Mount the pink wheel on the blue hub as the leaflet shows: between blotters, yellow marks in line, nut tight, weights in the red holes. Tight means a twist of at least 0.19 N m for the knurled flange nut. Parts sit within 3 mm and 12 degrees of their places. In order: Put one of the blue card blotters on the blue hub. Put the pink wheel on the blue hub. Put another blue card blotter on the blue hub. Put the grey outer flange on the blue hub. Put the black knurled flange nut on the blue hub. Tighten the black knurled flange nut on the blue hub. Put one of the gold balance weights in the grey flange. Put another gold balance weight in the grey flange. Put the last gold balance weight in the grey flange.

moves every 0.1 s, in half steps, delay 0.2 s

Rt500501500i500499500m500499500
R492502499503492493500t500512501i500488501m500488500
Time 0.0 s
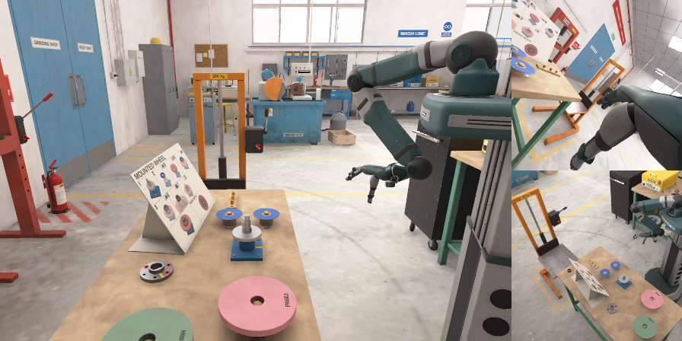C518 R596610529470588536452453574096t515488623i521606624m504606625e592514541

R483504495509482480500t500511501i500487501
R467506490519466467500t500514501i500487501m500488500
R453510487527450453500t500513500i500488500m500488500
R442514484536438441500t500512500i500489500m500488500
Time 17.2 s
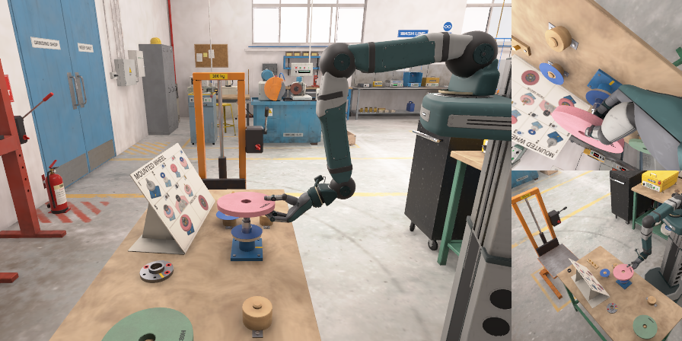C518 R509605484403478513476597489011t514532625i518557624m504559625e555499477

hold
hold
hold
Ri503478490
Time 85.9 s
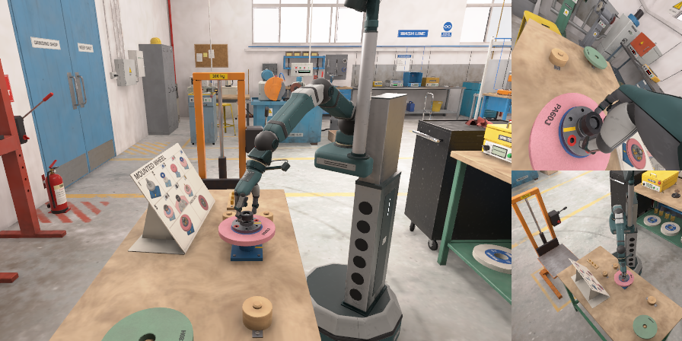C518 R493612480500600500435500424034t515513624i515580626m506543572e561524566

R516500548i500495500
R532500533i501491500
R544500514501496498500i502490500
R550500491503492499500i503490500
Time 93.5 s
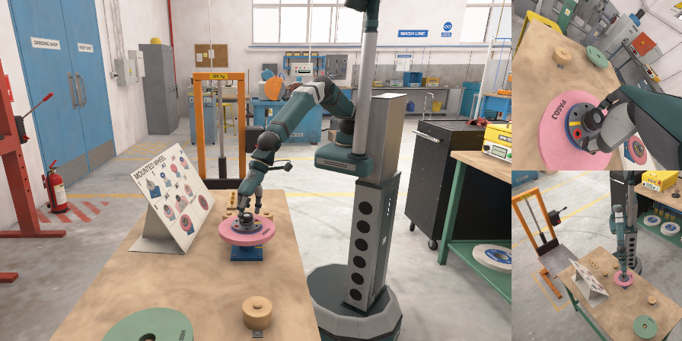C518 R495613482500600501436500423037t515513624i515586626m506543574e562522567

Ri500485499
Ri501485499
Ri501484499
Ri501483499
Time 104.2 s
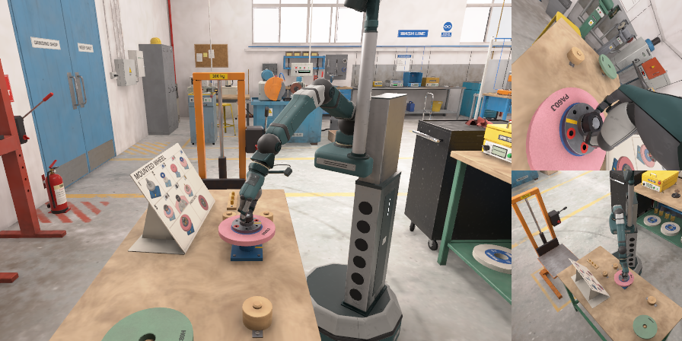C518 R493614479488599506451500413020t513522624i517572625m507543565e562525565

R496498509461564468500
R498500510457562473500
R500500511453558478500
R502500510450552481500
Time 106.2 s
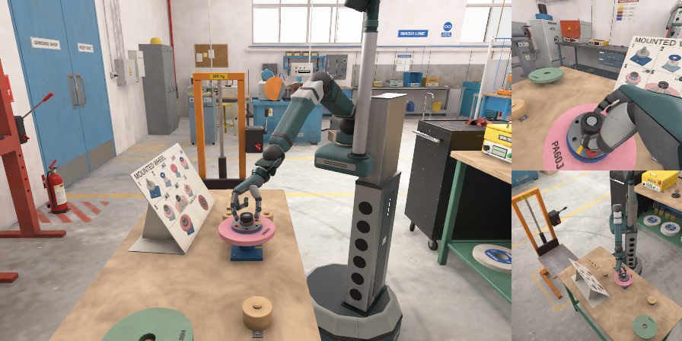C518 R492614480510580440401500484033t515514624i516580625m507544567e562519570

R500498500506496502500m500500504
R499498497516488504500
R500498496528478505500
R499496491541464511500
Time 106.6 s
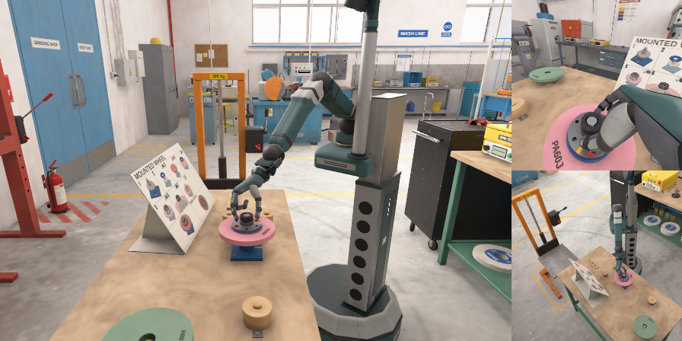C518 R492613480510581442401500483032t515514625i515579625m507544573e562518570

R500496489550448519500
R502496490554434527500
R504498491551426533500
R506498492546420541500
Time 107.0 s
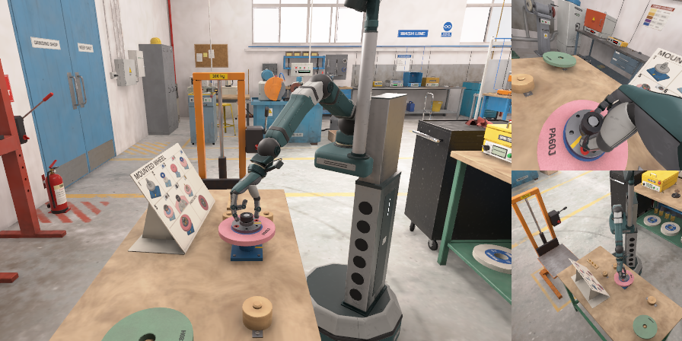C518 R492613480513594469409499459031t515515625i515579625m507544574e561521568

R509500493540418545500
R510500496533420551500
R512502497525422558500
R513504501519432558500
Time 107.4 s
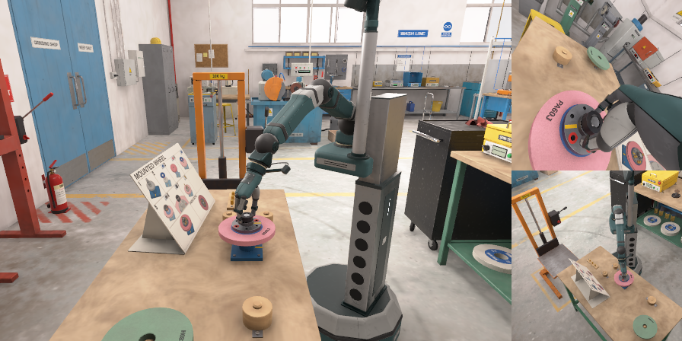C518 R493614480493600504445500417031t515515625i515579625m507544574e561525565

R510504502512446553500
R507502503506462542500
R506504502501476529500
R504502502499488517500
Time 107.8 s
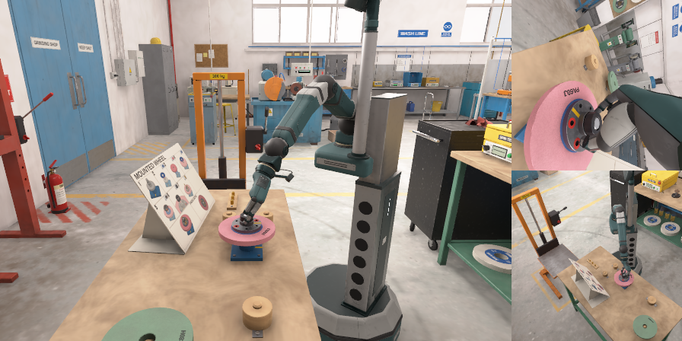C518 R493614479451587505491500400031t515515625i515579625m507544574e565521566

hold
hold
hold
hold
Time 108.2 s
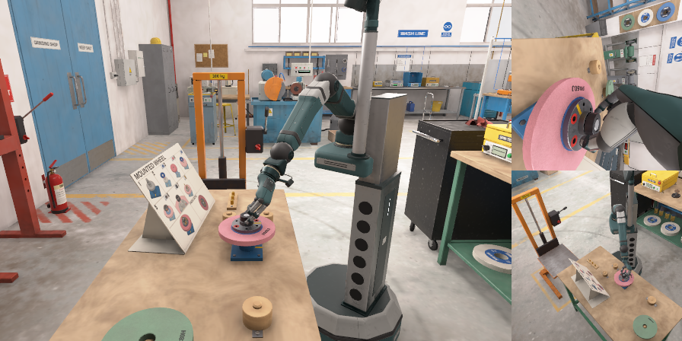C518 R493614479439579499503500400031t515515625i515579625m507544574e566519566

Rt500505500i500495500
hold
Rt500505500i500495500
Rt500505500i500495500
Rt500504500i499500500
Rt500506499i500494499
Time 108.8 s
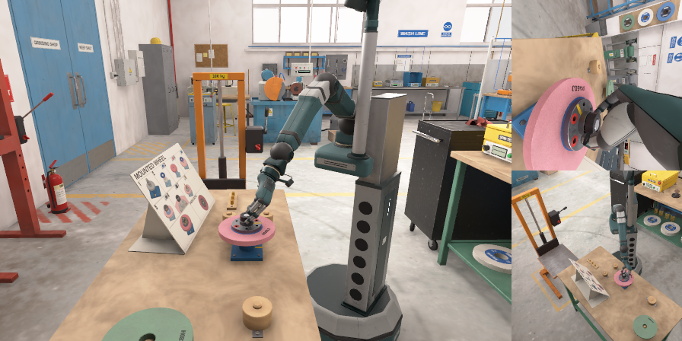C518 R493614479439579499502500400024t515520625i515574626m507544574e566519566

Rt501518496i502482496m500500497
Rt503529491i504470491
R500498500501502498500t503531489i504468489m500500497
R497496501500512485500t503532489i504467488m500500497
R494494499497524471500m500500497
R492492499495538456500m500500497
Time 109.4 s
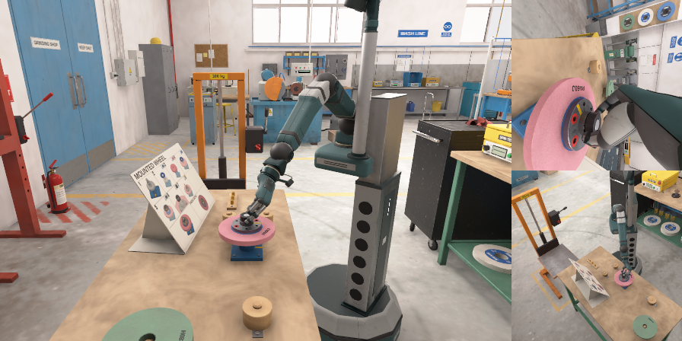C518 R493614479440580499502500400021t515522624i514573625m507544571e566519566

R489492500491550450500m500500497
R489492500485558448500
R490492502481562453500m500500497
R490494504475566457500
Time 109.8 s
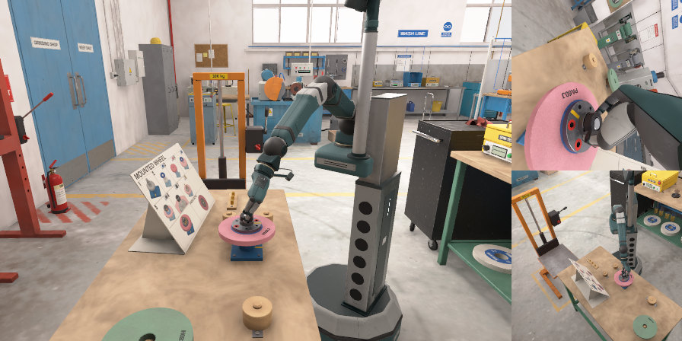C518 R493614479465593508477500403021t515523624i514573625m507544567e564523565

R491494507471566460500m500500497
R494496508467566464500
R496496509464564467500
R497496512458564471500
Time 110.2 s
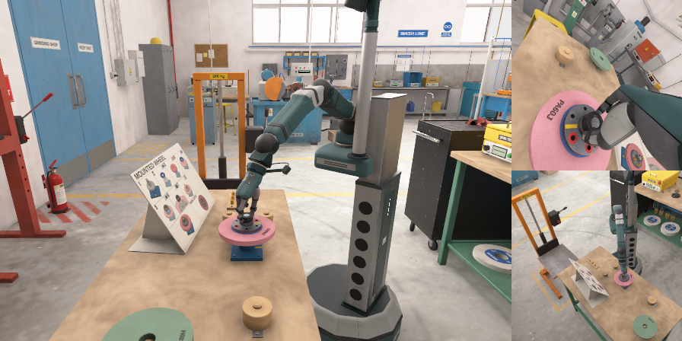C518 R493614479502600498432500427021t515523624i514573625m507544564e561525566

R497498512454560474500
R499500513452554480500
R502500512452546484500
R502500510461534490500
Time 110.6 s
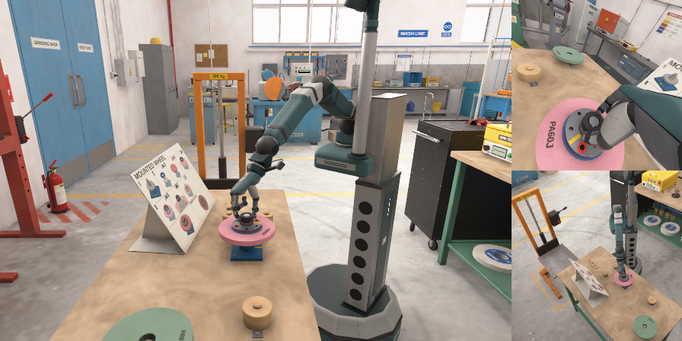C518 R492614480514594469409500459021t515523624i514573625m507544563e561521568

R501498507472522495500t502532489i506467488m500501499
R502498505486510498500
R501496503
hold
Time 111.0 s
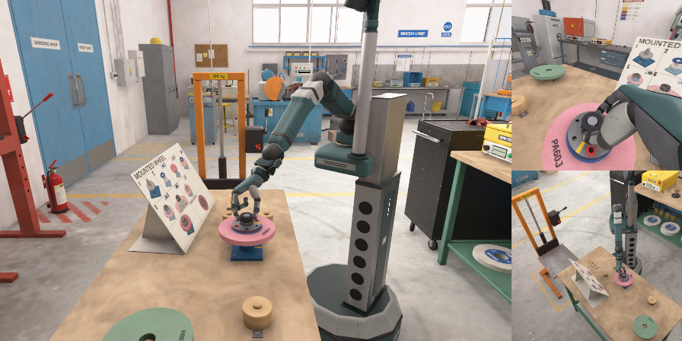C518 R492614480510581442401500483021t515522624i516572625m507544563e562519570

hold
Rt503523494i498474492
Rt501507499i498493499
Rt501499500i501501500
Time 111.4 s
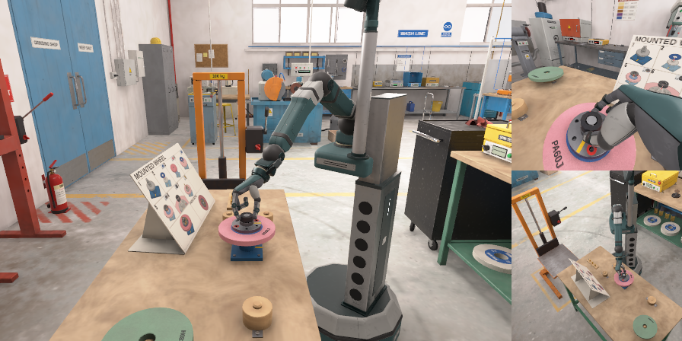C518 R492614481510580441401501485021t513523624i522572626m507545562e562519570

Rt501497500i501503500
Rt502494500i502505500m500500501
Rt502491500i498507500m500499505
Rt502493500i496505500m500499506
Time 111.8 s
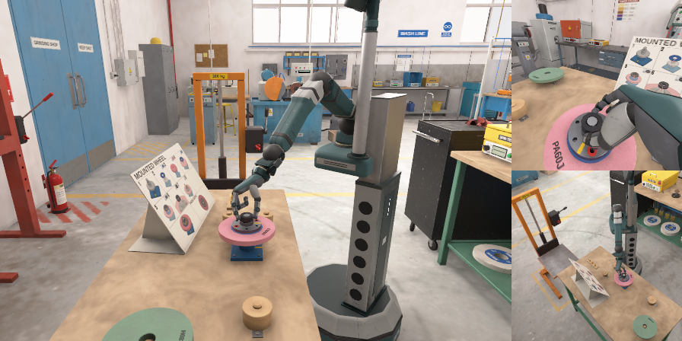C518 R492613480510580440401500484024t513520624i521575626m507545562e562518570

Rt501497500i496500499m500500506
Rt500501500i496498499m499500506
R500500500504498500500m499500506
R500498500510494502500t500501500i498500500
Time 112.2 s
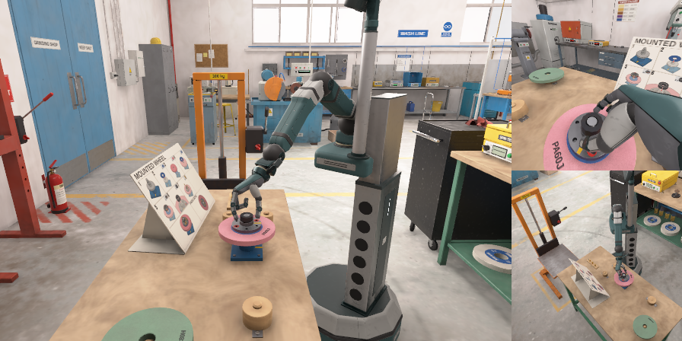C518 R492613480509580440401500484034t515513624i518579626m507544569e562518570

R499498497522484505500
R501498494535472509500
R499496491548456516500
R500496489553440523500
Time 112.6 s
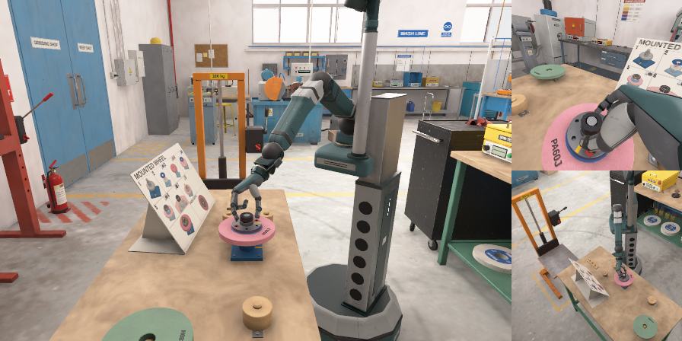C518 R492613480512586450403500476032t515514624i515579625m506544574e562519570

R503496488552430531500
R507498490550422536500
R508498492542418544500
R509500495535418550500
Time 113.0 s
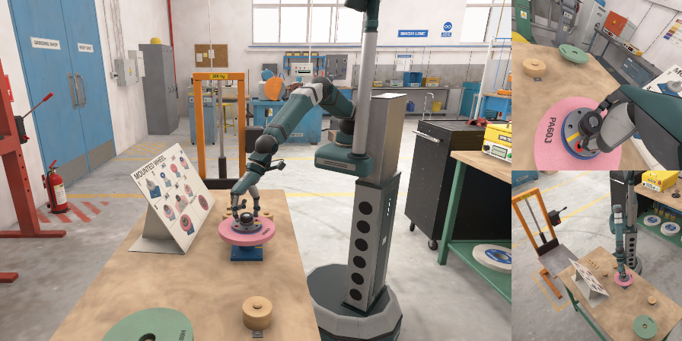C518 R492613480508599490423499437032t515514624i515579625m506544574e561524566

R510502498529422556500
R513502499523428558500
R513504501516440555500
R509504504508454549500
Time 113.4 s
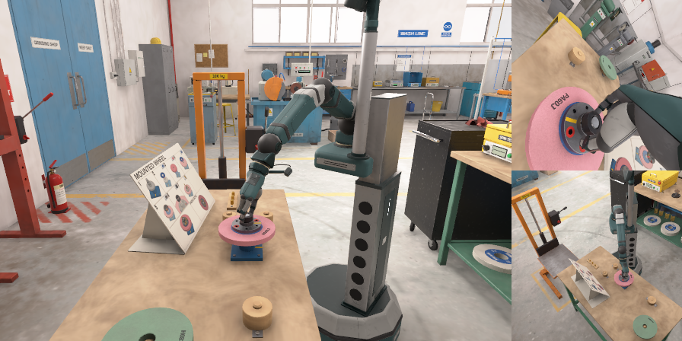C518 R493613480476597508464499407032t515514624i515579625m506544574e563524565

R506504502504470536500
R504502502501482522500
R502502501500492511500
hold
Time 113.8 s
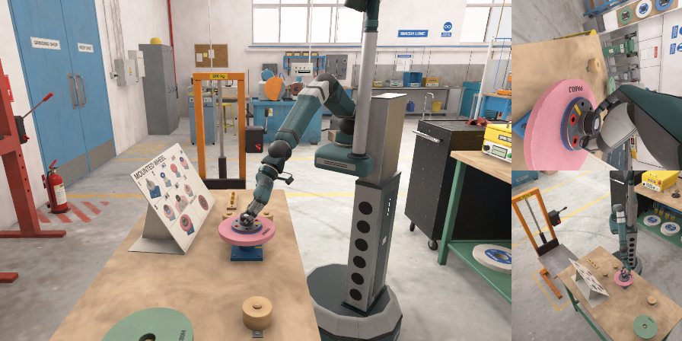C518 R493614480443582501499500400032t515514624i515579625m506544574e566519566

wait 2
Rt500501500i500499500
Rt500505500i500495500
hold
Rt500505500i500495500
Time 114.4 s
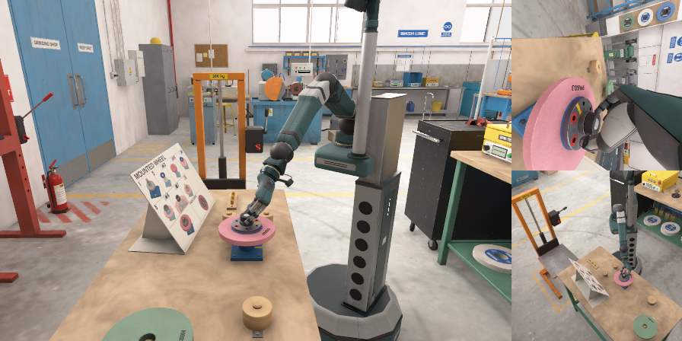C518 R493614480439579499502500400032t515515624i515579625m506544574e566519566

Rt500504500i500498500
Rt500504500i499500500
Rt500504500
Rt501506499i501492499
Rt502518495i503479495m500500497
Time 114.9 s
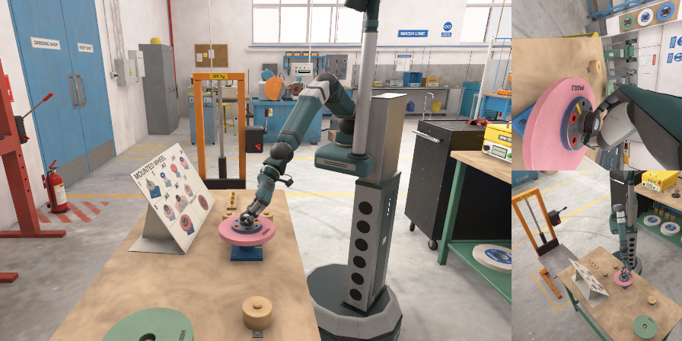C518 R493614480439579499502500400023t515522624i515575625m506544574e566519566

Rt502529491i504468490
Rt503530490i504468489m500500497
R500498500499506491500t503531490i504468489m500500497
R497496501499516478500m500500497
R494494499496530464500m500500497
R492492499494544452500m500500497
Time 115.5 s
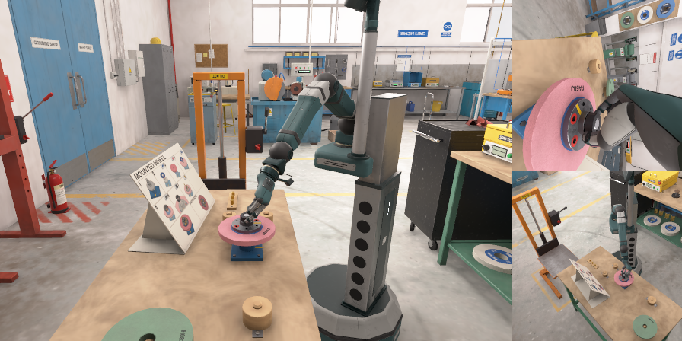C518 R493614479445583502497500400021t515523624i514573625m506544569e565520566

R489492500488554447500
R490494502482560449500m500500497
R492494503478564456500
R491496505474566459500m501500497
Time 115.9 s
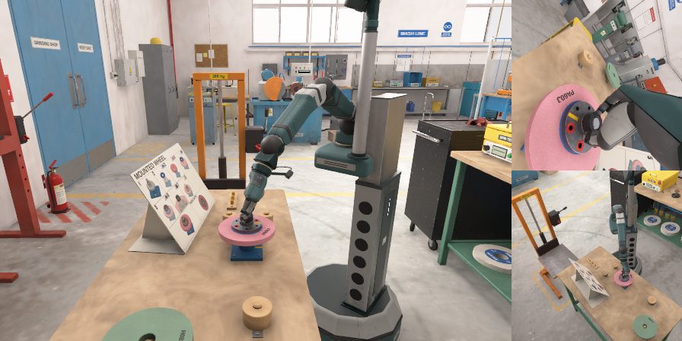C518 R493614479475596509467500406021t515523624i514573625m506544566e563523565

R492496508470566463500
R494496508467566466500
R496498509460564470500
R497498512456562475500
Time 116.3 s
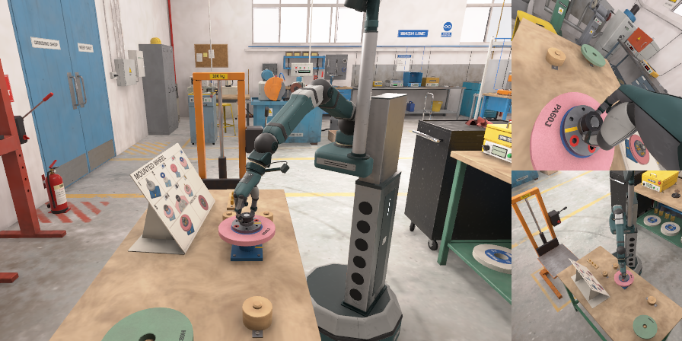C518 R492613480505600495428500431021t515523624i514573625m507544563e561525566

R499500513453558478500
R502500512450552481500
R502502512456540486500
R501502509466526492500
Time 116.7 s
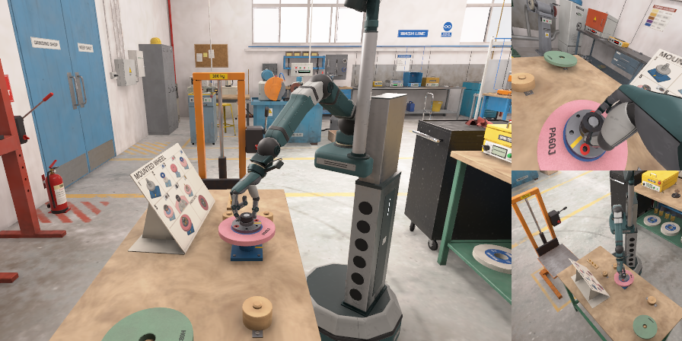C518 R492613480513591460405500468020t511523624i514573625m507544563e561521569

R501502509480514496500
R499500506492506499500
Rt510530490m500501500
hold
